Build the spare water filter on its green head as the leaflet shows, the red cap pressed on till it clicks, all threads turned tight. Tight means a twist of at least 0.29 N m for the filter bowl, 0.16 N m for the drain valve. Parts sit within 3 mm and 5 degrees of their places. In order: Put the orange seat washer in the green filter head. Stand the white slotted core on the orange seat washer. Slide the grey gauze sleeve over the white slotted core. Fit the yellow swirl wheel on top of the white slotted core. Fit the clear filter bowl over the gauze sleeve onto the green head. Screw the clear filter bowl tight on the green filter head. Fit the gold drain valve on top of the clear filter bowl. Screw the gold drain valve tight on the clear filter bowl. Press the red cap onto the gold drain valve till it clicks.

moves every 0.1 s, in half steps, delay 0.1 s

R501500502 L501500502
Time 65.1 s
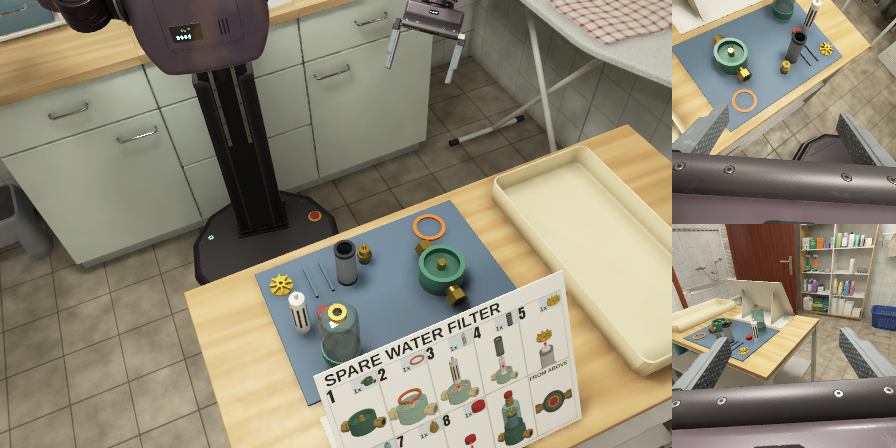C551 R321669446581507442442498419110e296635559 L528681485469573439406487532110e522636600

B502503502
B508511506
B515522511
R510496497 L510504497 B522532516
B527541520
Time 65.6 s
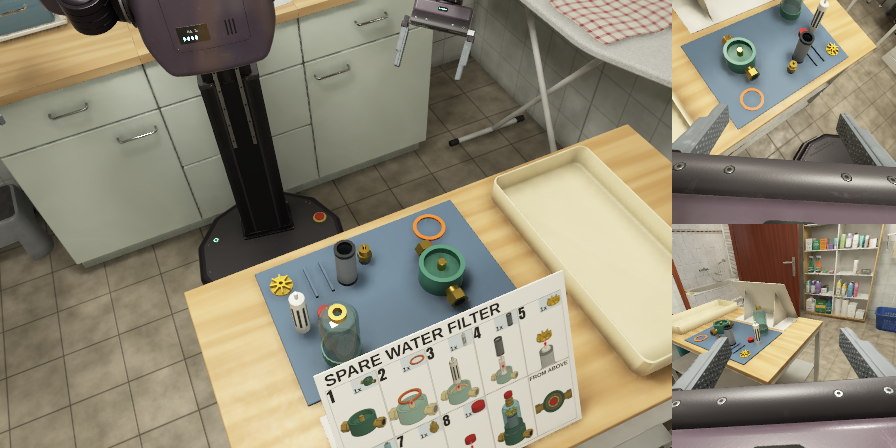C551 R329669441582506443443498418110e302635555 L535680486471573438405488529110e526635599

B532547524
B534551526
B534552526
B533551525
B531546523
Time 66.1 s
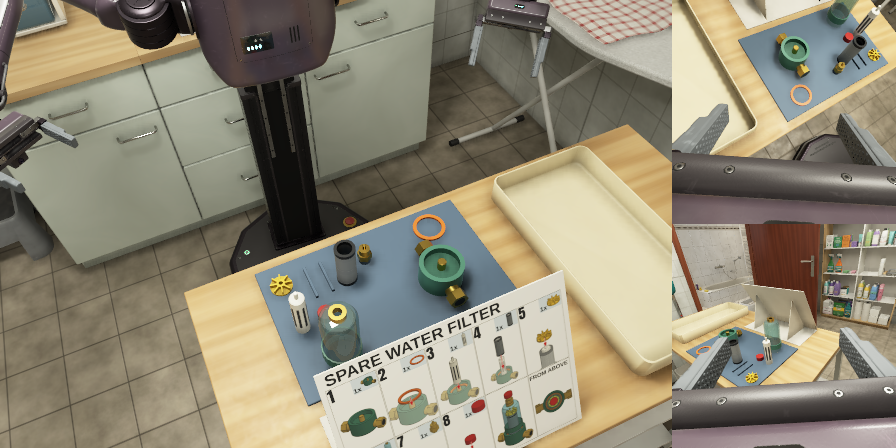C551 R372669422587507452452498413110e331635534 L573681485477573436403487520110e551635599

B527540521
R495500503 B522532517
B515523512
B508512506
hold
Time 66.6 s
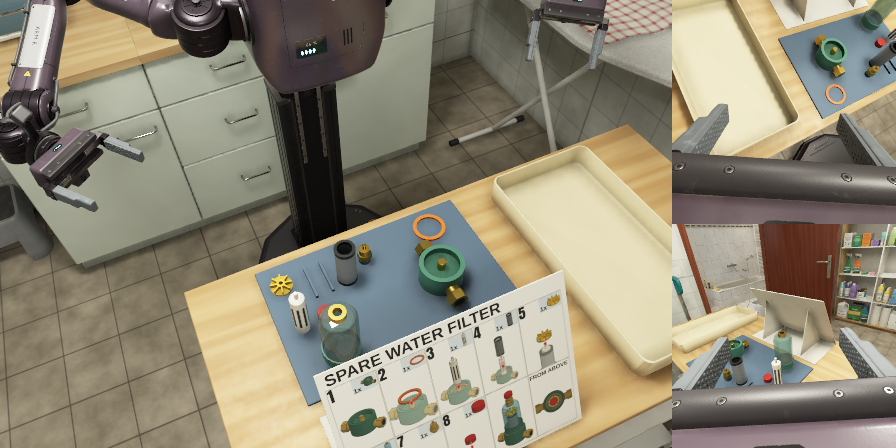C551 R402668412590507457457498410110e355636520 L598681488481573435402486514110e570636600

hold
hold
hold
hold
hold
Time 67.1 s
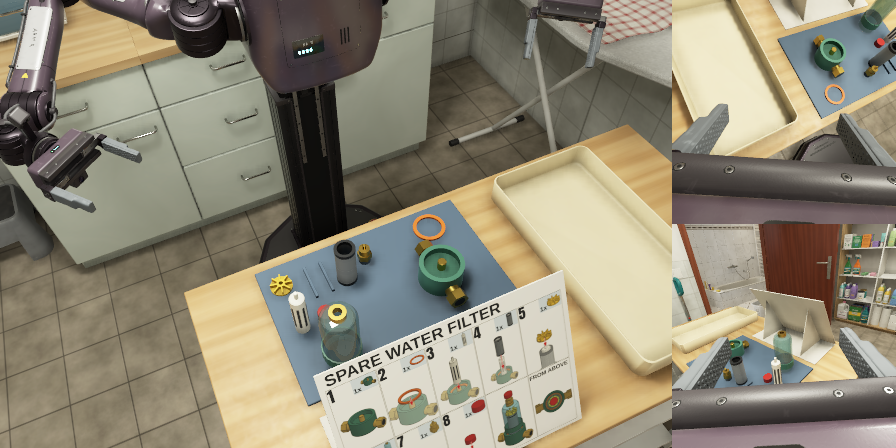C551 R400669412590507457457498410110e356635519 L597681488481573435402487514110e570635600

hold
hold
hold
R509510500501500502460 L487508497500502500460
R526520498503502505460 L476522492499504498460
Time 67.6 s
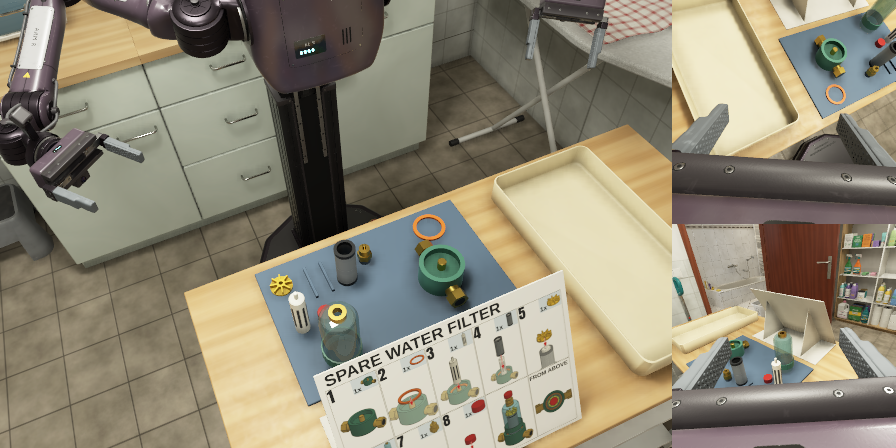C551 R401669412590507457457498410110e356635519 L597681488481573435402487514110e571635600

R545536495507504510460 L461538486499508498460
R557548493509506513500 L450550481499510498500
R568560492511506517460 L438562476501512497460
R574566491513508520467 L431568475500516496460
R575568488515508524500 L430568473500516496460
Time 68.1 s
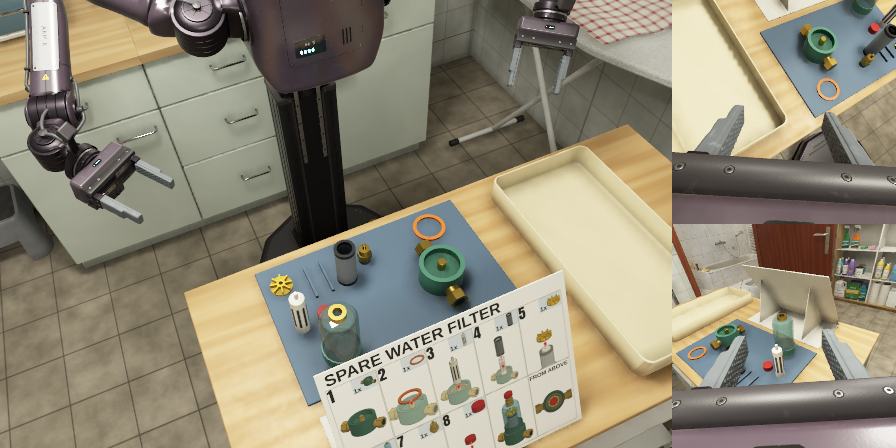C551 R415682410586521454453500412067e357628514 L584694483477574437403489523072e572637599

R575570488515508524500 L431568470500516496461
R573570489516508523500e490506446 L431570470500518496500e548516462
R572570488516510523500 L433570469497518495500
R571568486515510524500 L433570469497518495500
R570568487515508524500 L435570470500518496500
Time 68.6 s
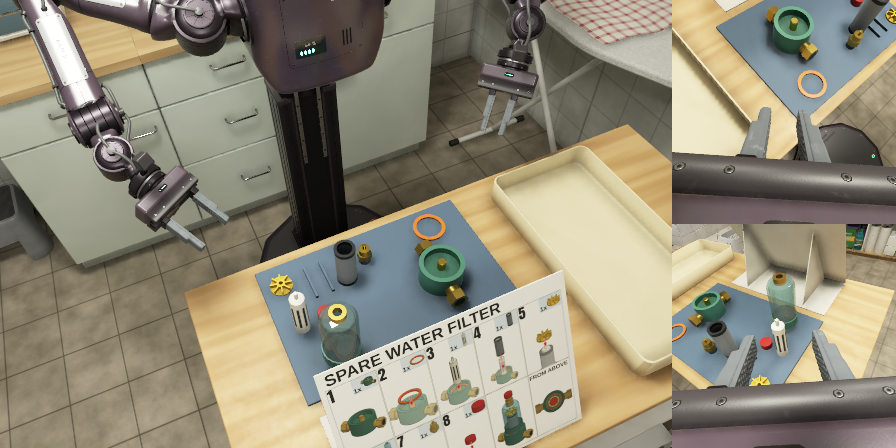C551 R436701406575546453446502416056e355627499 L565714474470574440408494539026e584640590

R569570485515508524500 L439572468500518496500
R565570482514510522500 L438572467500518496500
R560566481512508519500 L439572464500516496500
R553560482511506517500 L441572465498516496500
R541546483509506513500 L448570464498514496500
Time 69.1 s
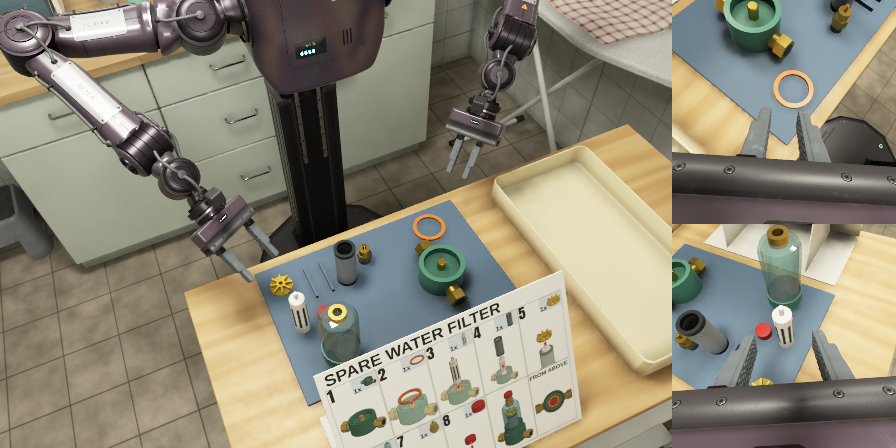C551 R454720400561566455440501420056e354642474 L548734464463576446416497554026e599650568

R527532486505504509500 L456564466500512496500
R516520492 L464550474500508496500
R507512496501500502500 L475536481499506498500
R503504501 L487522489
L495512494
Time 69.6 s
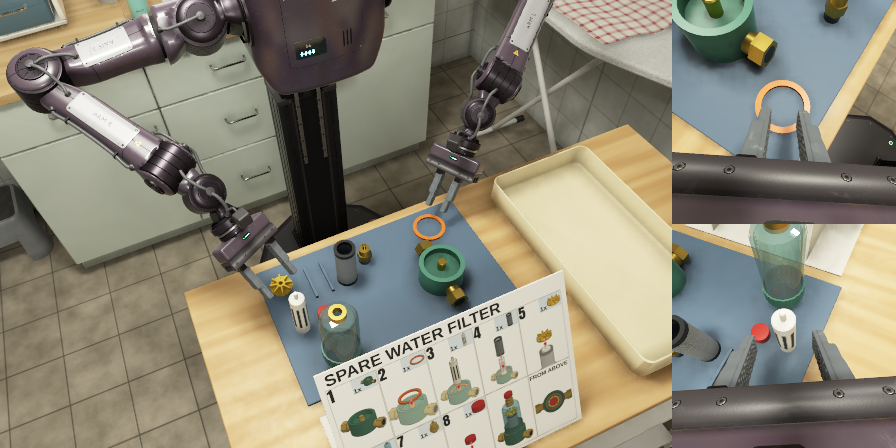C551 R460728397556571457438500421056e358654463 L538749456460577449421500562026e603664550

L498504496
L498500501e502496490
hold
hold
hold
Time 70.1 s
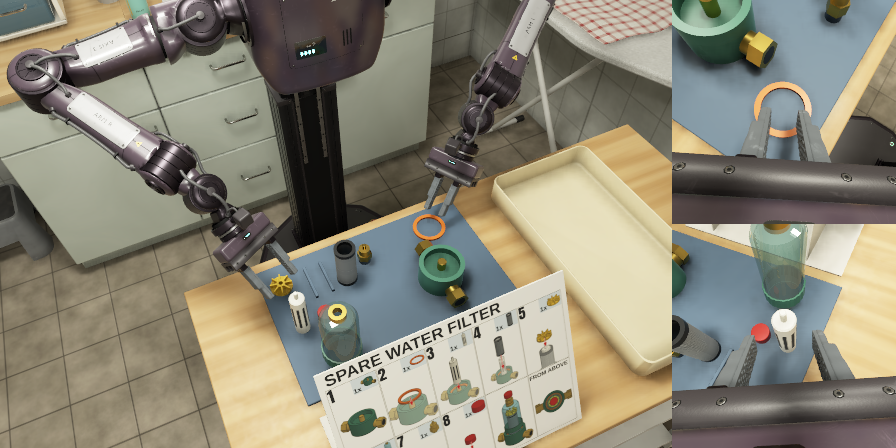C551 R460728397556571457438500421056e359654463 L537750455460577449421500561026e603665548

hold
hold
R499498503
L499498503
hold
R499498503
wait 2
L495508496499502498500
R499498503 L492520488
L487528484
